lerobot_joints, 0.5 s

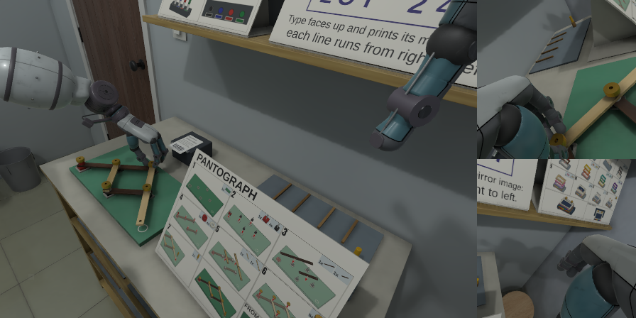R joints 149 38 -81 117 -92 115 -78, 590 -99 522, 0 -1 -100, 87 -50 0, 119, tips 21 -14 152, 30 130 154, 6 130 155. L joints 73 103 -72 102 140 -38 -71, 511 620 66, 7 -6 -100, -76 64 -9, 15, tips 22 -41 153, 34 -77 154, 9 -77 154. Torso joints 434. Base. Camera 334 -136 609, 48 66 -58, 83 -56 6
{"right_j1.pos": 148.6, "right_j2.pos": 38.1, "right_j3.pos": -80.9, "right_j4.pos": 116.6, "right_j5.pos": -91.7, "right_j6.pos": 115.3, "right_j7.pos": -78.1, "right_grip.pos": 100, "right_thumb_x.pos": 21.3, "right_thumb_y.pos": -13.6, "right_thumb_z.pos": 151.9, "right_index_x.pos": 29.9, "right_index_y.pos": 129.6, "right_index_z.pos": 153.6, "right_middle_x.pos": 5.8, "right_middle_y.pos": 130.3, "right_middle_z.pos": 154.5, "left_j1.pos": 73.3, "left_j2.pos": 102.9, "left_j3.pos": -72.4, "left_j4.pos": 102.0, "left_j5.pos": 139.6, "left_j6.pos": -38.0, "left_j7.pos": -71.1, "left_grip.pos": 13, "left_thumb_x.pos": 22.1, "left_thumb_y.pos": -41.2, "left_thumb_z.pos": 152.5, "left_index_x.pos": 33.7, "left_index_y.pos": -77.3, "left_index_z.pos": 154.2, "left_middle_x.pos": 8.7, "left_middle_y.pos": -76.7, "left_middle_z.pos": 154.1, "t1.pos": 434.4, "forward.pos": 0.0, "left.pos": 0.0, "turn_left.pos": 0.0}

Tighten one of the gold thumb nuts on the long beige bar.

{"right_j1.pos": 148.6, "right_j2.pos": 38.3, "right_j3.pos": -80.8, "right_j4.pos": 116.7, "right_j5.pos": -91.7, "right_j6.pos": 115.3, "right_j7.pos": -78.1, "right_grip.pos": 100, "right_thumb_x.pos": 21.2, "right_thumb_y.pos": -13.5, "right_thumb_z.pos": 151.9, "right_index_x.pos": 30.0, "right_index_y.pos": 129.5, "right_index_z.pos": 153.6, "right_middle_x.pos": 5.7, "right_middle_y.pos": 130.2, "right_middle_z.pos": 154.5, "left_j1.pos": 77.0, "left_j2.pos": 91.6, "left_j3.pos": -67.4, "left_j4.pos": 87.7, "left_j5.pos": 135.8, "left_j6.pos": -73.4, "left_j7.pos": -98.8, "left_grip.pos": 0, "left_thumb_x.pos": 24.2, "left_thumb_y.pos": -69.1, "left_thumb_z.pos": 141.7, "left_index_x.pos": 31.6, "left_index_y.pos": -62.1, "left_index_z.pos": 149.5, "left_middle_x.pos": 8.4, "left_middle_y.pos": -61.7, "left_middle_z.pos": 148.0, "t1.pos": 434.5, "forward.pos": 0.1, "left.pos": -0.1, "turn_left.pos": 0.0}
